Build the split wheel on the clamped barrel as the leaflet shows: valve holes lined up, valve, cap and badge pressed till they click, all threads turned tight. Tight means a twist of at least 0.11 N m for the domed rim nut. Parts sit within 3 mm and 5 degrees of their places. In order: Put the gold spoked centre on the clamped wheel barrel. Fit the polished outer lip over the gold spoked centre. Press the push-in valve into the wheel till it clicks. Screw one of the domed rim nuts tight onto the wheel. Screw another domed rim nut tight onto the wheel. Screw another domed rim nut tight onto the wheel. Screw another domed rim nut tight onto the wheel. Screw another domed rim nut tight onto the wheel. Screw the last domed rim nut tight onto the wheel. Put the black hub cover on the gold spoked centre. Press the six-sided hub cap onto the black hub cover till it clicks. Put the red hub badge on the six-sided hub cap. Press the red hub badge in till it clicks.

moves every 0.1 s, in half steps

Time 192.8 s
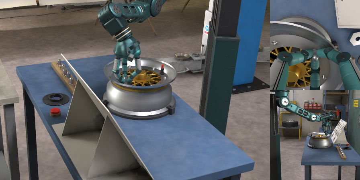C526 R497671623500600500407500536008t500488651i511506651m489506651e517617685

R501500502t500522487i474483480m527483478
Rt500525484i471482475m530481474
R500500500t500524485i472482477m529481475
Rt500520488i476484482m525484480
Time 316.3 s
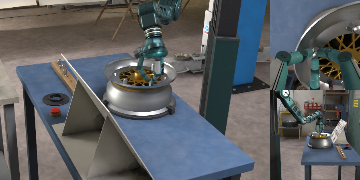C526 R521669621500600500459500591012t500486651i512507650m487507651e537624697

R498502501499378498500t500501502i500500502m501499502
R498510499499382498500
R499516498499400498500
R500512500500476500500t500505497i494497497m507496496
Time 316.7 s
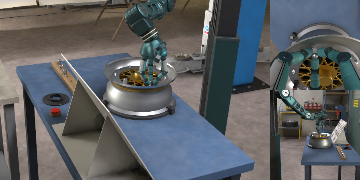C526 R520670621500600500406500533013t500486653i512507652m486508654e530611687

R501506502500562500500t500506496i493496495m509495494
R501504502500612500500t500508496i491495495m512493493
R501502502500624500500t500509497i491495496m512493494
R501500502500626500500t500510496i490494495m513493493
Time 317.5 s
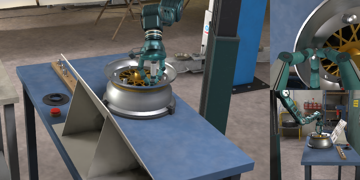C526 R520671621501600500494500600010t500487652i511506651m488507652e541626700

Rt500513493i484491491m518490489
Rt500511495i487493493m515492492
R502494499t500504498i495497497m506497497
R502486499500494500500t500499500i501500500m499500500
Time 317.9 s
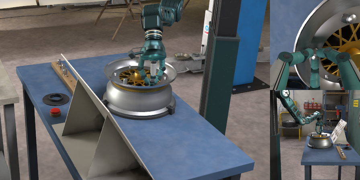C526 R520671621500600500495500600010t500487652i511506652m487507653e541626700

R502486499500456500500t500499500i501501500
R500488500500410500500t500498500i501501500m498501500
R498494501500384500500t500497500i501501499m498501500
R498498499499378498500t500502500i499500500m502499500
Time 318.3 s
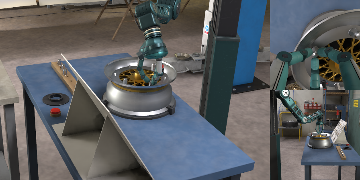C526 R521669621500600501445499584015t500484652i513508652m486508653e536622696

R498508499499382498500t500508497i492495496m509495495
R499516498499390498500t500517492i480488488m521488487
R500514500500450500500t500501499i499499499m502499499
R500512500500538500500t500503499i497498499m506496498
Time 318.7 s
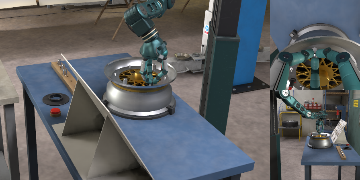C526 R521669621500600500405500531008t500488651i510506651m488507651e530610687

R498512501500602500500
R498512501500624500500m507496497
R501514502502626499500
R500514500502626499500m506496497
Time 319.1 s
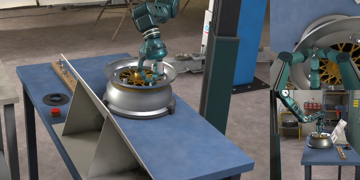C526 R520669621500600500453500588009t500488652i511506651m488507652e536622697

R502508499500596500500t500502499i498499499m503498499
R502500499499548502500t500499500i499500500m500500501
R502496499499484502500i501500500m499501500
R500496500500426500500t500498500i501501500m498501500
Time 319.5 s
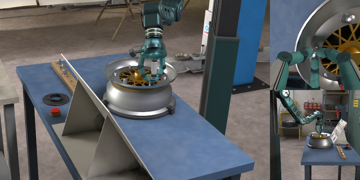C526 R521669621500600500487500599011t500486652i512507652m488507652e540626699

R498496501500390500500t500498500i502501500m498501500
R498496499498378501500i501501501
R499504498498380499500i499500500m501499500
R499512498499386498500t500512494i485491491m516491491
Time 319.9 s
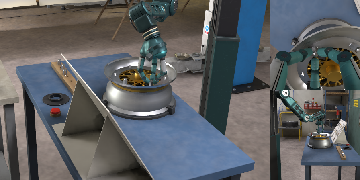C526 R520669621500600500419500558015t500485652i513508652m486508652e533617692

R499514498499426498500t500502500i498499500m503498500
R499510498500512500500t500508496i488493493m512493493
R500508500501586502500t500519489i475486482m526485481
R501508502500620500500t500527482i468481471m534480469
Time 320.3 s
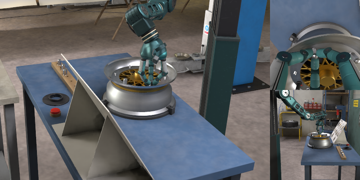C526 R520670621500600501416500555009t500487651i510506651m488507651e532615691

R500506500500626500500t500525483i469482473m533481471
R500506500500628500500m532481472
R502502499498610501500t500516491i480488486m521488485
R502494499496562501500t500503499i496498498m504498498
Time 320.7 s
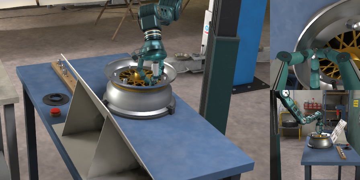C526 R520671621501600501485499599009t500487650i510506650m489507651e540625699

R502488499498504501500t500499500i501500500m499500500
R502488499500442500500t500499500m499501500
R500490500498400501500t500498500i501500500m499501500
R498496499498380501500t500497500i501501500m498501500
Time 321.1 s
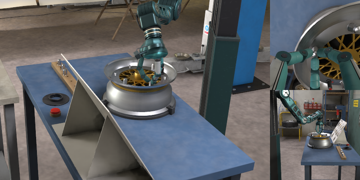C526 R521669622500600501457499590012t500486651i512507651m487507651e537623697

R498502499498380501500t500501502i502501502m502499502
R499510496500384500500t500503499i495497498m505497498
R499516498499404498500t500499501i500500501m500500501
R499512498499484498500t500503499i496498498m505497498
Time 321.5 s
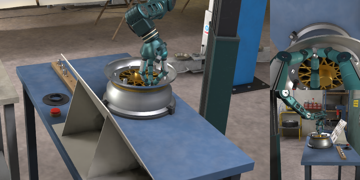C526 R521670621500600500405500532012t500485651i512507652m487508652e530610687

R500508500500568500500t500513494i485491490m518489489
R501502502500616500500t500524486i472484478m531482477
R501500502498626501500t500527482i468482473m535480470
R502498499498626501500t500525483i470483475m532481472
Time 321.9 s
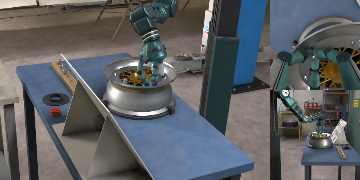C526 R520671621501600501443500582009t500487651i510506650m489507652e535622696

R502496499498618501500t500519489i477487484m525486482
R502490499498576501500t500506497i492495495m509495495
R502484499t500499500i501500500m499500500
R501484498t500499500
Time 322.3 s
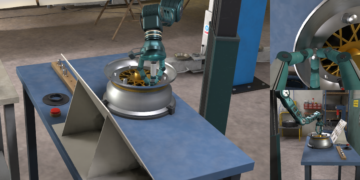C526 R520671621501600500494500600011t500486651i512507651m488507652e540626700

Rt500498500i501500500m499501500
Rt500497500i501501499m499501499
Rt500497500i502501499m498501499
Rm498501500
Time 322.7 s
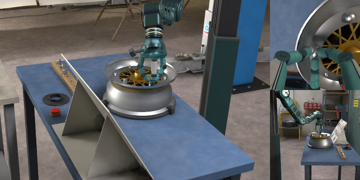C526 R521669621501600500494500600015t500483651i513508651m486508652e541626700

Rt500498501i502501501m497502501
Rt500498501i503502502
R501502502t500498501
Rt500498500i502501501
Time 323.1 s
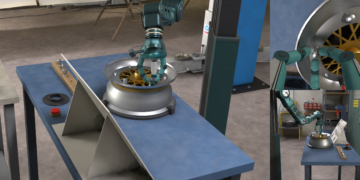C526 R521669621500600500494500600021t500481652i516509652m483510652e541626700

Ri502501500m499501500
Rt500499500i501501500
hold
R498500501500474500500
R499498502500430500500
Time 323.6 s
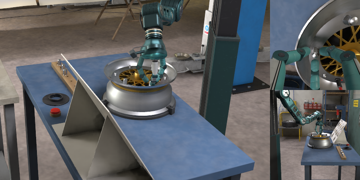C526 R521670621500600500481500598024t500480652i517510652m482510652e540626699

R498496501500394500500
R498496499500378500500
R499502498499380498500t500504500i497498500m504498500
R499510498499388498500
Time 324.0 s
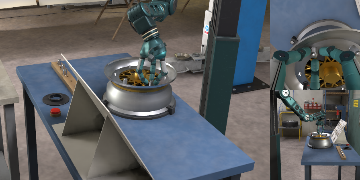C526 R520670621500600500415500552021t500482652i516509652m484509653e533617692

R501514498499414498500t500504500i496498500m504498500
R502510499499492498500t500504500i496498500m504498500
R501504502500572500500t500501500i499500500m501499499
R501500504500614500500t500508496i489494494m513492493
